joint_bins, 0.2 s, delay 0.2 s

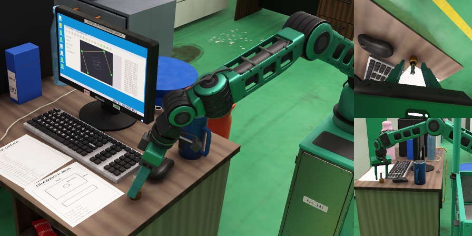R joints -75 57 0 57 25 49 29, 585 728 42, 31 15 -94, -42 91 0, 58. Camera -53 1490 864, 49 -70 -52, -79 -61 8

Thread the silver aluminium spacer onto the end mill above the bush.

130 111 128 142 129 130 124 121
